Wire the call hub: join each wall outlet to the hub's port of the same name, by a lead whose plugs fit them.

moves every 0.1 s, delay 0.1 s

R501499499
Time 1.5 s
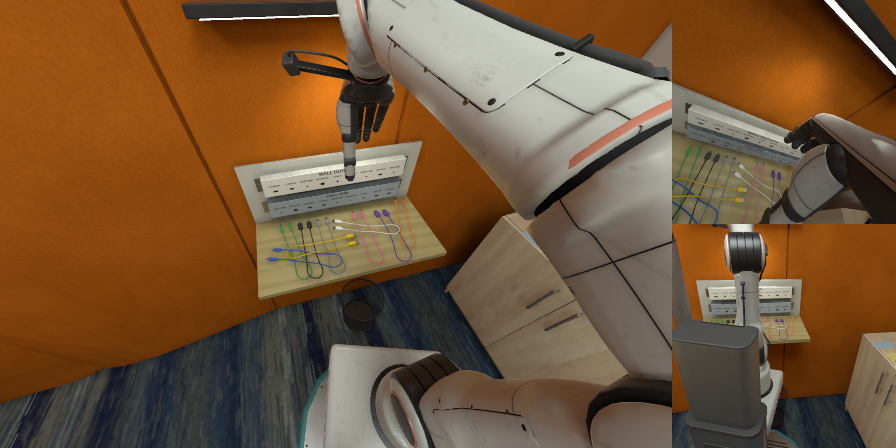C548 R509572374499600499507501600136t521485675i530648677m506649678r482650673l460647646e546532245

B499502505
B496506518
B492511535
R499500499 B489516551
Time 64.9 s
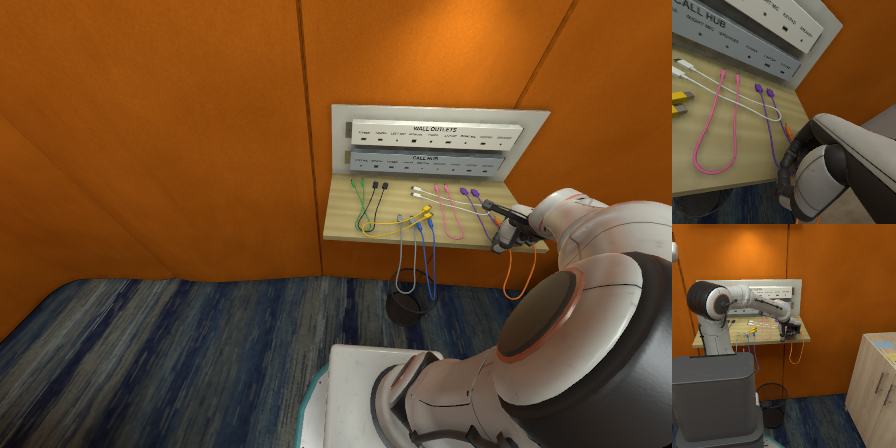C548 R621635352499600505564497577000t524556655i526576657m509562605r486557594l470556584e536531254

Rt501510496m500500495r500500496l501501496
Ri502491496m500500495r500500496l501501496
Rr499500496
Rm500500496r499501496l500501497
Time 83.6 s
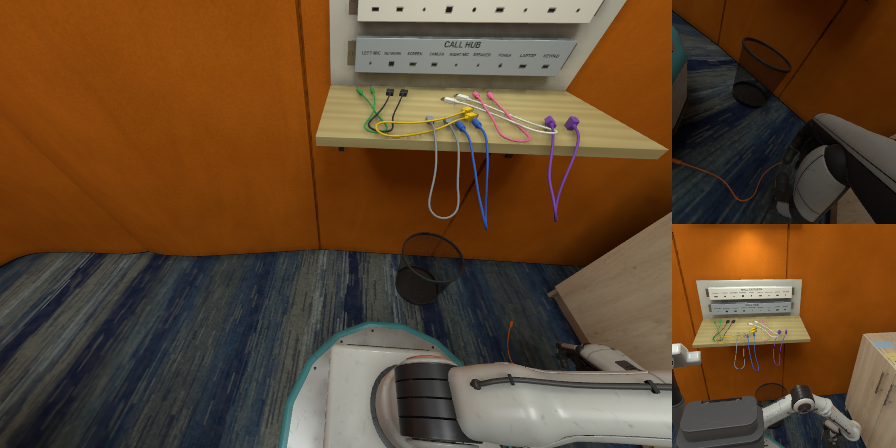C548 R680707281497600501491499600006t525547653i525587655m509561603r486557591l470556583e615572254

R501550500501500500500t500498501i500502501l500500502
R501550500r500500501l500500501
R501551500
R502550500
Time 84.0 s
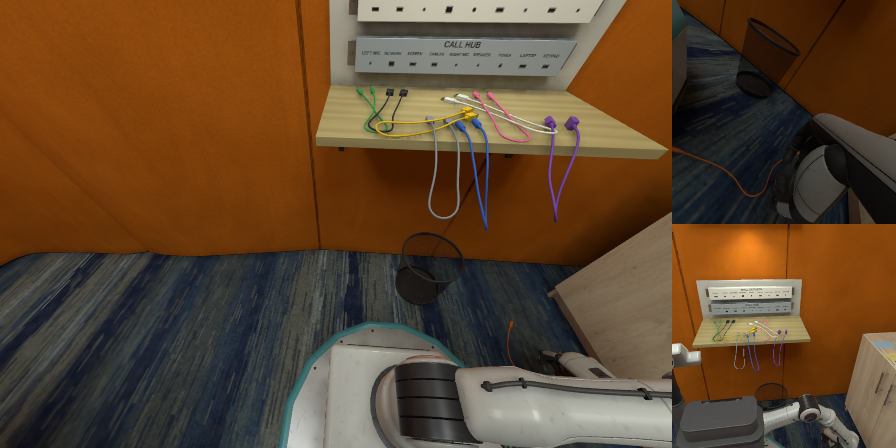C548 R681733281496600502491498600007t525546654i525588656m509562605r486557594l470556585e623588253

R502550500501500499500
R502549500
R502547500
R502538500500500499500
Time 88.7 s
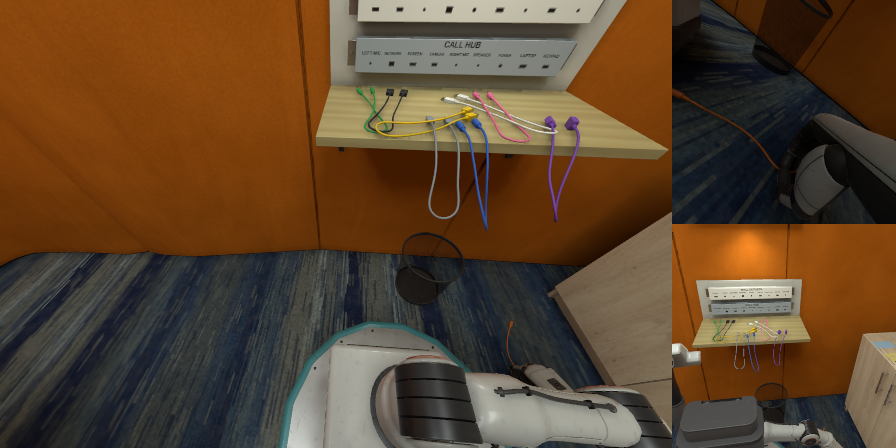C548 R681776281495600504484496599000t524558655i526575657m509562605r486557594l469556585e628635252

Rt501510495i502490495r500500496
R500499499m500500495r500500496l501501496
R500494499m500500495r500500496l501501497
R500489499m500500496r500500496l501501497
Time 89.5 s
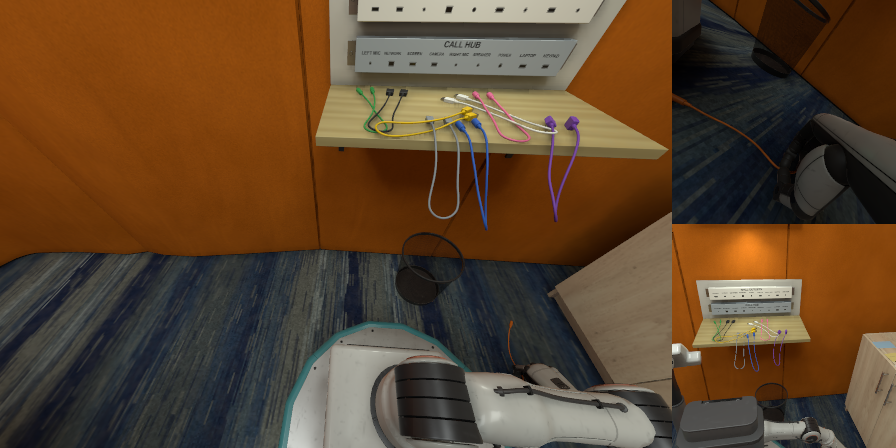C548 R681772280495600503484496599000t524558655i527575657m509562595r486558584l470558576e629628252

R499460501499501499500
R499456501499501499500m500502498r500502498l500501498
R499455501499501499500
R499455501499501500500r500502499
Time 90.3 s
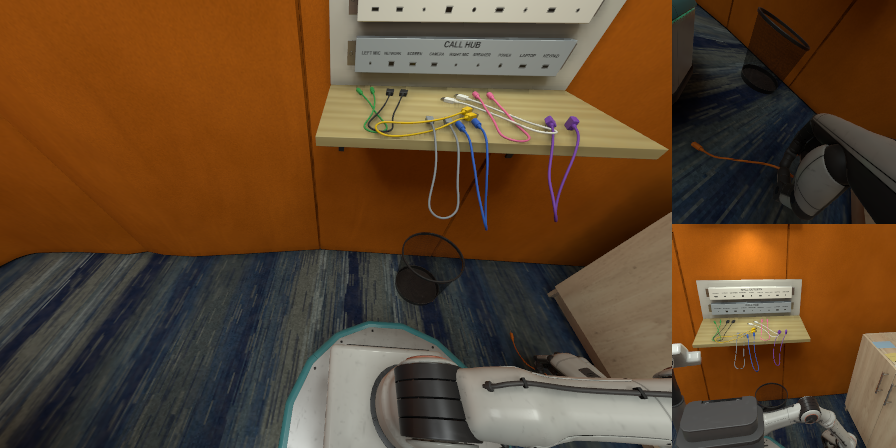C548 R681737281500600500487500599000t524558655i527575657m510564589r486561579l469560572e624590254

R497450501500501501500
R497449501500501501500
R497449502
R497451502500501502500
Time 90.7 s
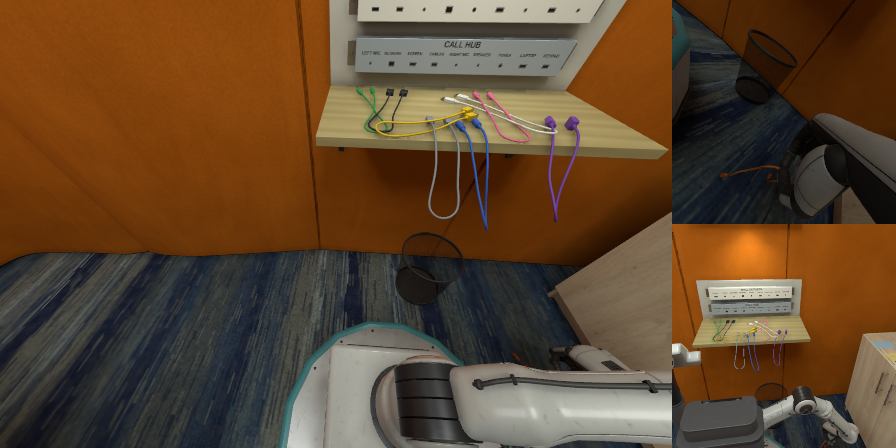C548 R680715282501600501489499599000t524558655i527575657m510564589r486561579l469560572e616573254

R497452502
R497457501500501501500
R498466501
R499477501
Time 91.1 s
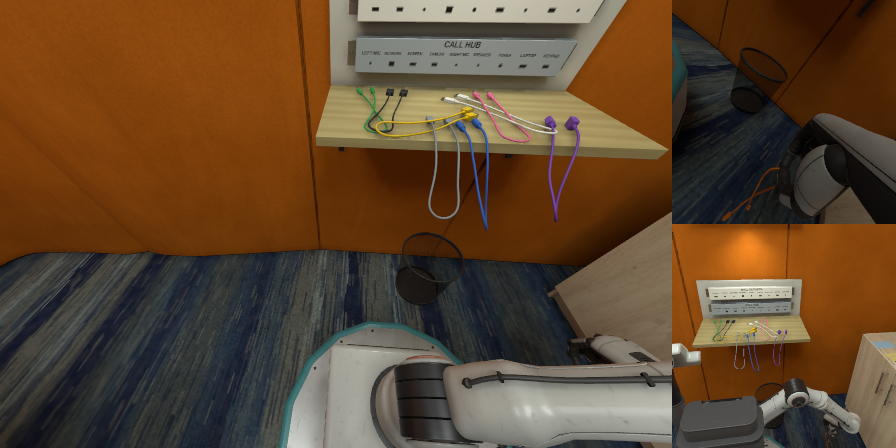C548 R678692282500600501490499599000t524558655i527575657m510564589r486561579l469560572e607561255

hold
R500498500
hold
hold
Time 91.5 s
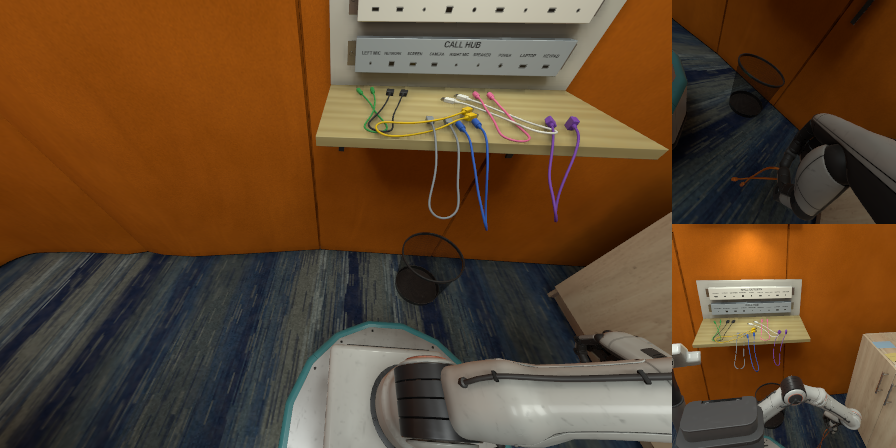C548 R678686283499600501490499600000t524558655i527575657m510564589r486561579l469560572e605558255

hold
hold
R499499500
R499497500
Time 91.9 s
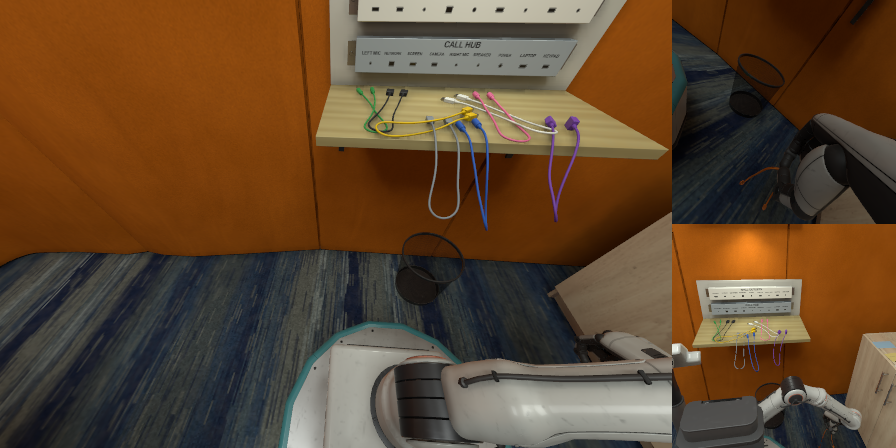C548 R678686283499600501490499600000t524558655i527575657m510564589r486561579l469560572e605559255

R500494500e500494500
R500489500e500490500
R500486500e500486500
R499483500e500483500
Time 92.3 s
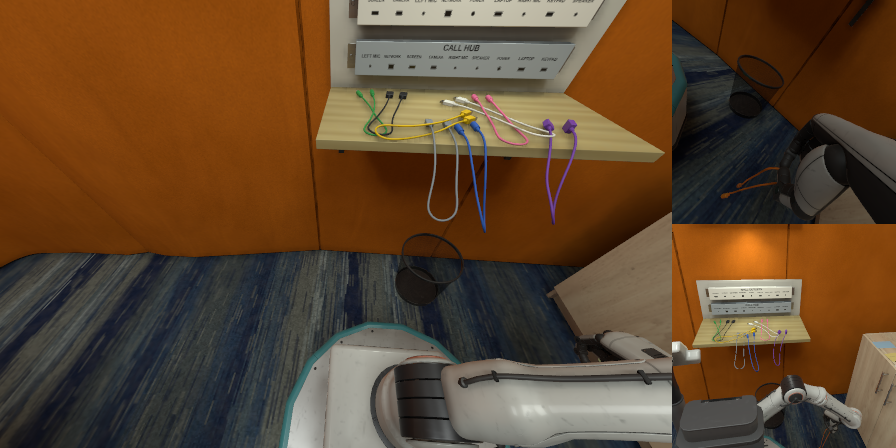C548 R678686283499600501490499600000t524558655i527575657m510564589r486561579l469560572e605558255

R500479500e500480500
R500476500e499478500
R500473500e498477500
R499474500e498477500
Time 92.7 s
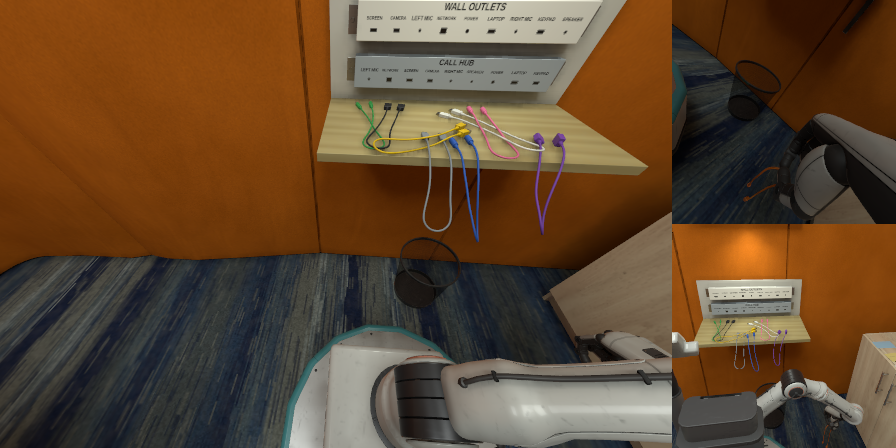C548 R678685283499600501490499600000t524558655i527575657m510564589r486561579l469560572e605557255

R499478500e500479500
R500480500e501480500
R500479500e501480500
R499479501e500479500
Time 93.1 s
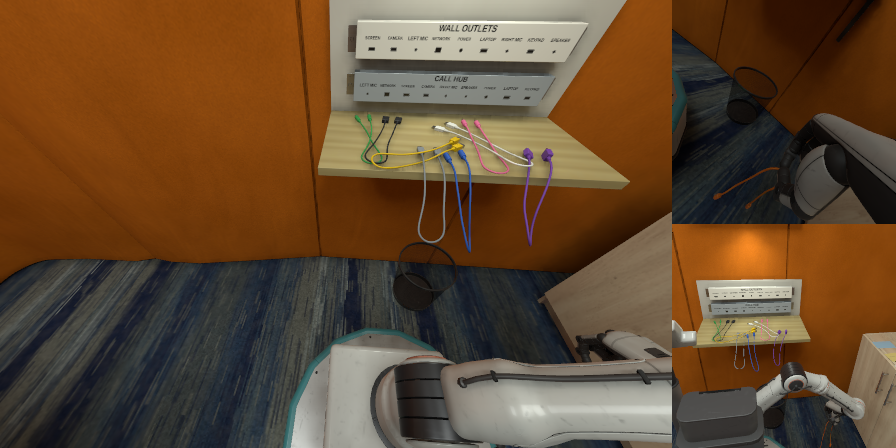C548 R678684282499600501490499600000t524558655i527575657m510564589r486561579l469560572e604558255

R499479501e500479500
R500477500e500479500
R500478500e500479500
R500478500e500479500
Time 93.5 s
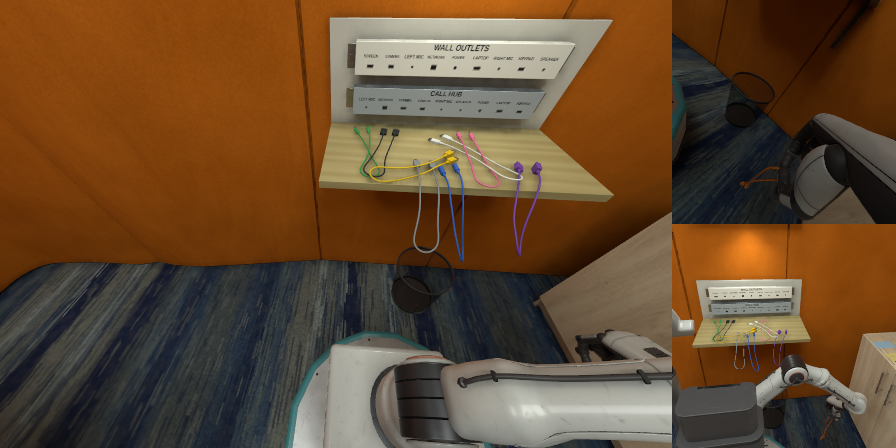C548 R678684283499600501490499600000t524558655i527575657m510564589r486561579l469560572e604558255

R499480500e500480500
R499479500e500480500
R499479500e500480500
R500478500e500480500
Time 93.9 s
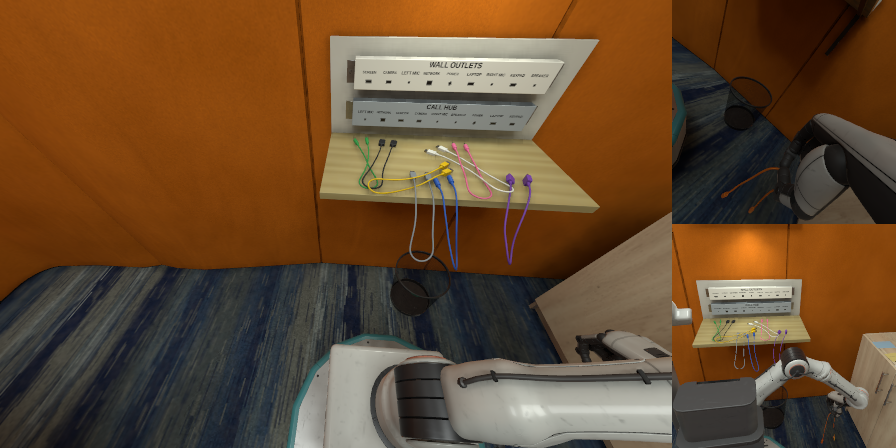C548 R678684283499600501490499600000t524558655i527575657m510564589r486561579l469560572e604558255

R500480500e500480500
R500479500e500480500
R499479500e500480500
R499480500e500480500
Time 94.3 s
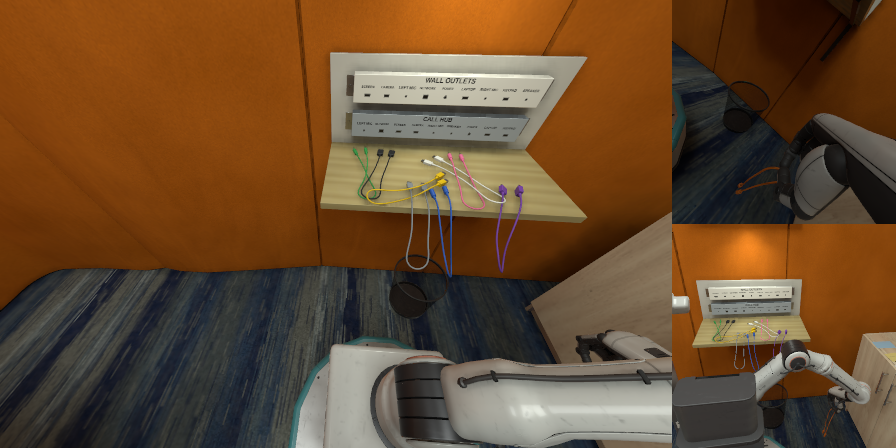C548 R678684282499600501490499600000t524558655i527575657m510564589r486561579l469560572e604558255

R499480501e501480500
R500478501e500479500
R500477500e500479500
R499479500e500480500
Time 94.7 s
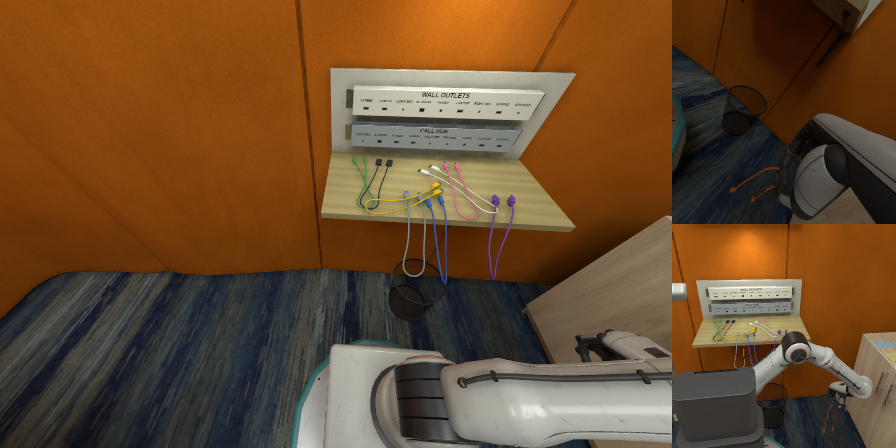C548 R678684283499600501490499600000t524558655i527575657m510564589r486561579l469560572e604556255

R499480500e500480500
R500480500e500480500
R500479500e500480500
R499479500e500480500
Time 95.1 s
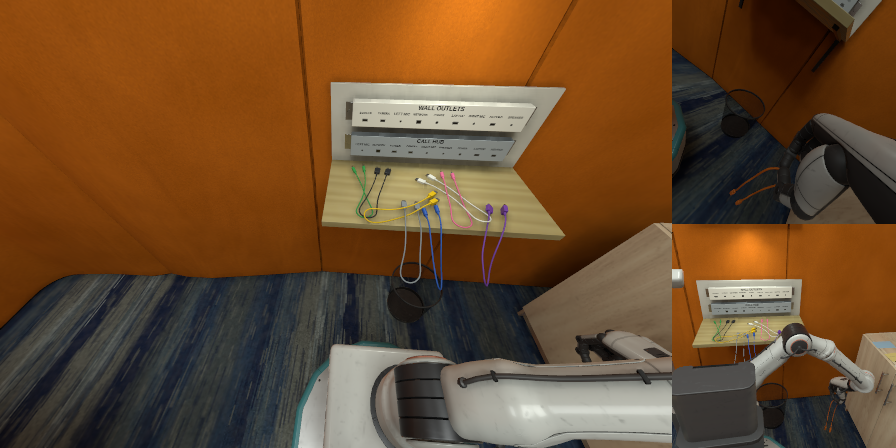C548 R678684283499600501490499600000t524558655i527575657m510564589r486561579l469560572e604558255

R499479500e500480500
R499480500e500480500
R500482501e501481500
R500486501e503483500
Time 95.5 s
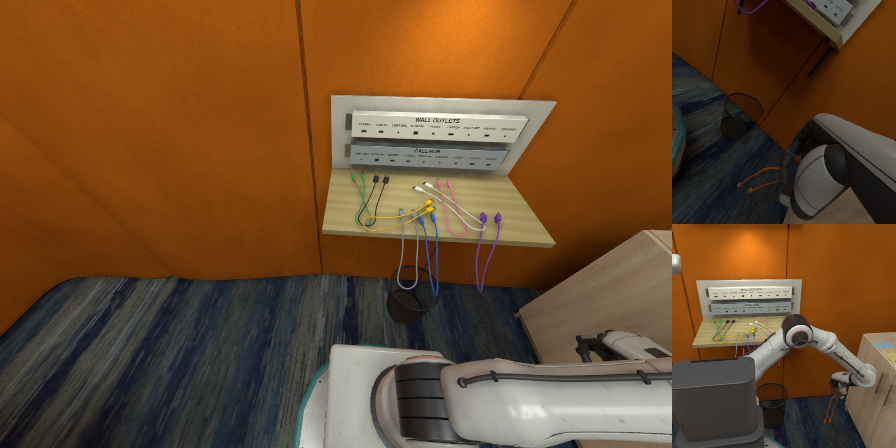C548 R678684282499600501490499600000t524558655i527575657m510564589r486561579l469560572e604558255

R499490500e502488500
R499494500e500494500
hold
hold
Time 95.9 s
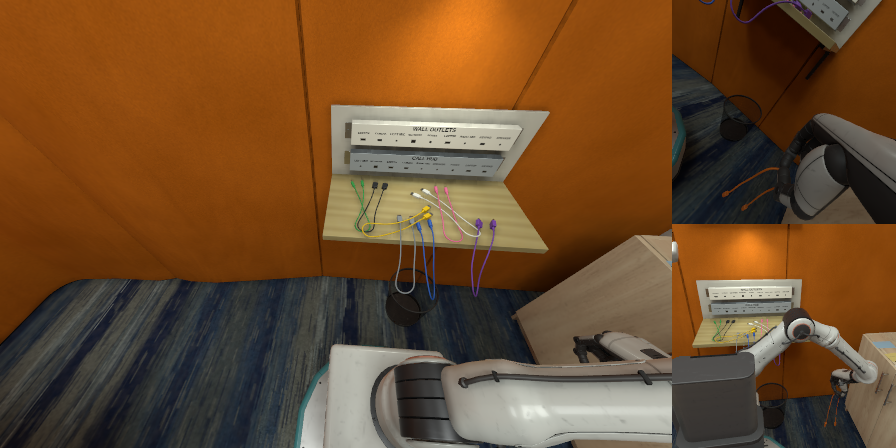C548 R678686283499600501490499600000t524558655i527575657m510564589r486561579l469560572e605559255

hold
R499498500
hold
hold
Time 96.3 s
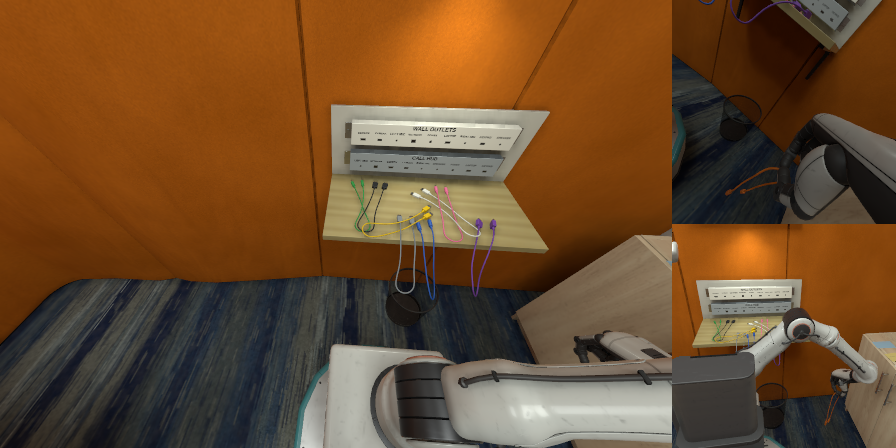C548 R678686283499600501490499600000t524558655i527575657m510564589r486561579l469560572e605558255

hold
hold
hold
hold
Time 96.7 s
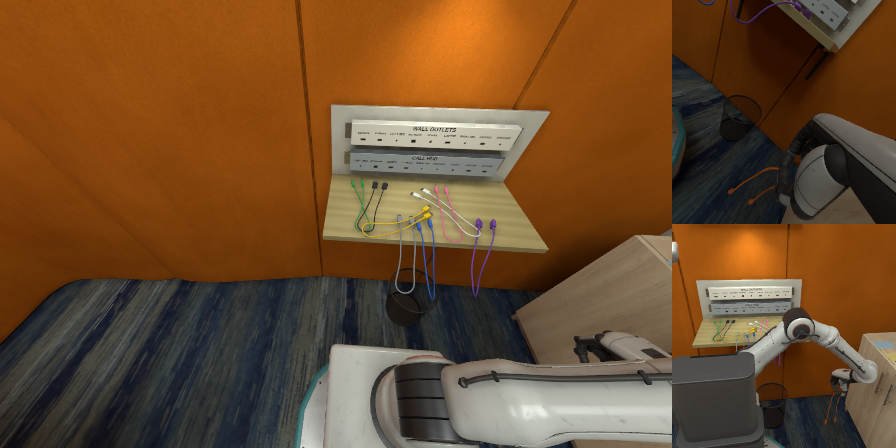C548 R678686283499600501490499600000t524558655i527575657m510564589r486561579l469560572e605558255

hold
hold
hold
hold
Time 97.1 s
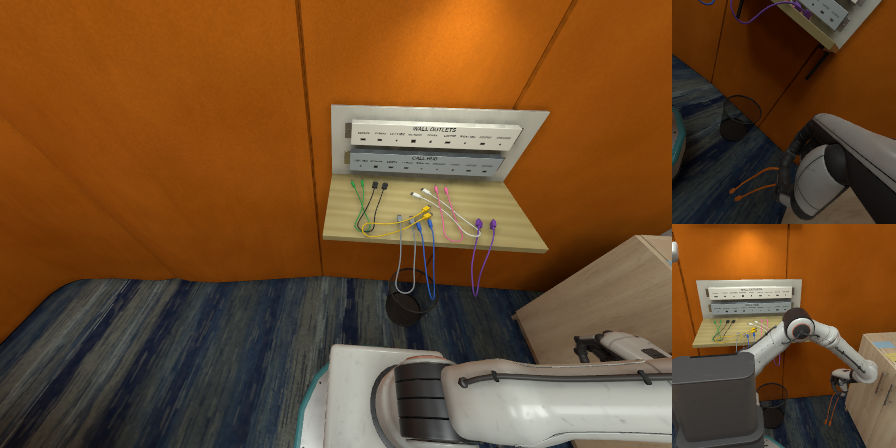C548 R678686283499600501490499600000t524558655i527575657m510564589r486561579l469560572e605558255

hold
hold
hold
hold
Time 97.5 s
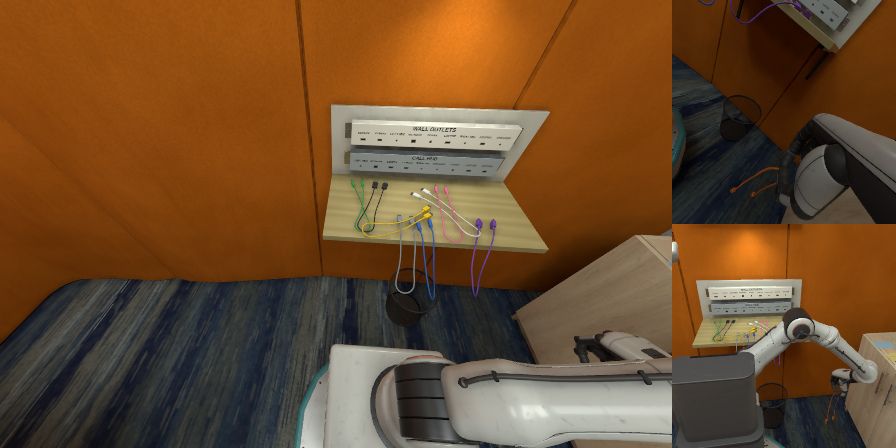C548 R678686283499600501490499600000t524558655i527575657m510564589r486561579l469560572e605558255

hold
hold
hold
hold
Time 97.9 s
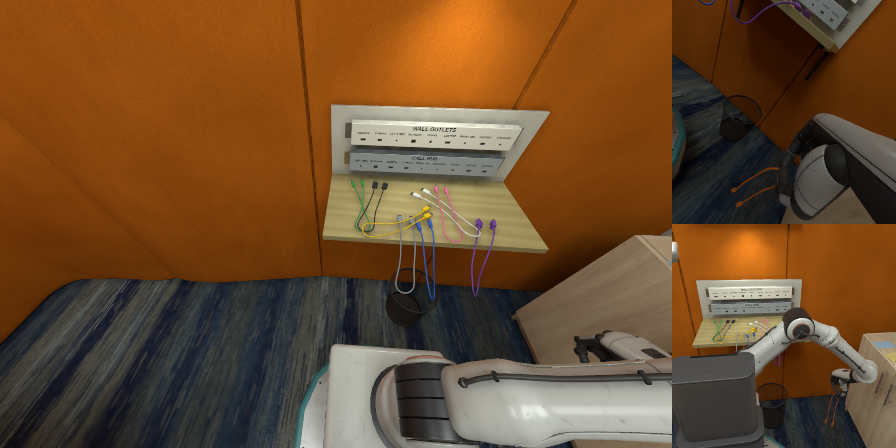C548 R678686283499600501490499600000t524558655i527575657m510564589r486561579l469560572e605558255

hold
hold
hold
R499488500499501500500
